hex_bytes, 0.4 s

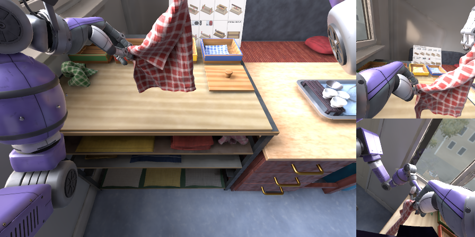R 14 58 354, -16 98 -10, -97 -17 -14, 0, tips 15 56 121, 23 57 127, 3 46 122, -13 47 122. L -117 188 359, 65 73 20, 16 12 -98, 0, tips 14 -49 120, 22 -57 126, 4 -55 125, -13 -50 122. Base. Head 0 50. Camera 435, 0 77 64, 100 0 0

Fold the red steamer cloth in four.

800800800800800800FFF80080080080080080080080080080080080080C81E8517FE8377F5FFF800800800800800800800800800800800800800800800800800
